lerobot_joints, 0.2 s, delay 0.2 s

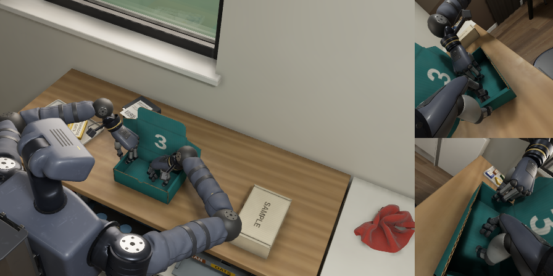R joints 72 25 -83 85 93 -56 -35, 530 10 797, 1 0 -100, 6 100 0, 28, tips 16 28 123, 24 71 124, 6 71 124, -10 41 64, -21 39 58. L joints 66 47 -67 97 96 -69 -40, 515 155 840, 0 6 -100, -12 99 5, 10, tips 17 -31 125, 24 -56 124, 9 -56 124, -10 -44 56, -22 -42 50. Torso joints 602. Base. Camera -410 -649 2160, 64 33 -70, 52 -85 8
{"right_j1.pos": 71.5, "right_j2.pos": 25.4, "right_j3.pos": -82.5, "right_j4.pos": 84.6, "right_j5.pos": 93.3, "right_j6.pos": -55.8, "right_j7.pos": -34.6, "right_grip.pos": 29, "right_thumb_x.pos": 15.7, "right_thumb_y.pos": 28.0, "right_thumb_z.pos": 123.1, "right_index_x.pos": 23.5, "right_index_y.pos": 70.7, "right_index_z.pos": 124.3, "right_middle_x.pos": 5.9, "right_middle_y.pos": 70.9, "right_middle_z.pos": 124.5, "right_ring_x.pos": -9.6, "right_ring_y.pos": 40.6, "right_ring_z.pos": 64.3, "right_little_x.pos": -21.3, "right_little_y.pos": 39.3, "right_little_z.pos": 58.3, "left_j1.pos": 65.9, "left_j2.pos": 47.5, "left_j3.pos": -67.5, "left_j4.pos": 97.0, "left_j5.pos": 95.6, "left_j6.pos": -69.2, "left_j7.pos": -40.3, "left_grip.pos": 10, "left_thumb_x.pos": 16.9, "left_thumb_y.pos": -31.1, "left_thumb_z.pos": 124.7, "left_index_x.pos": 24.4, "left_index_y.pos": -55.9, "left_index_z.pos": 124.4, "left_middle_x.pos": 9.3, "left_middle_y.pos": -55.5, "left_middle_z.pos": 123.7, "left_ring_x.pos": -10.1, "left_ring_y.pos": -44.3, "left_ring_z.pos": 56.2, "left_little_x.pos": -22.2, "left_little_y.pos": -41.9, "left_little_z.pos": 50.5, "t1.pos": 602.1, "forward.pos": 0.0, "left.pos": 0.0, "turn_left.pos": 0.0}

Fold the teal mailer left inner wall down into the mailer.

{"right_j1.pos": 70.5, "right_j2.pos": 25.2, "right_j3.pos": -83.2, "right_j4.pos": 83.4, "right_j5.pos": 92.9, "right_j6.pos": -55.5, "right_j7.pos": -35.8, "right_grip.pos": 37, "right_thumb_x.pos": 14.8, "right_thumb_y.pos": 22.8, "right_thumb_z.pos": 123.9, "right_index_x.pos": 23.4, "right_index_y.pos": 72.0, "right_index_z.pos": 125.0, "right_middle_x.pos": 5.9, "right_middle_y.pos": 72.1, "right_middle_z.pos": 125.1, "right_ring_x.pos": -9.8, "right_ring_y.pos": 40.0, "right_ring_z.pos": 63.6, "right_little_x.pos": -21.1, "right_little_y.pos": 39.5, "right_little_z.pos": 58.3, "left_j1.pos": 69.8, "left_j2.pos": 48.1, "left_j3.pos": -65.3, "left_j4.pos": 96.2, "left_j5.pos": 98.5, "left_j6.pos": -74.9, "left_j7.pos": -39.6, "left_grip.pos": 27, "left_thumb_x.pos": 15.5, "left_thumb_y.pos": -26.5, "left_thumb_z.pos": 123.9, "left_index_x.pos": 24.7, "left_index_y.pos": -66.6, "left_index_z.pos": 125.5, "left_middle_x.pos": 7.7, "left_middle_y.pos": -67.0, "left_middle_z.pos": 125.1, "left_ring_x.pos": -10.1, "left_ring_y.pos": -40.7, "left_ring_z.pos": 64.6, "left_little_x.pos": -22.1, "left_little_y.pos": -40.1, "left_little_z.pos": 55.0, "t1.pos": 601.0, "forward.pos": 0.0, "left.pos": 0.0, "turn_left.pos": 0.0}
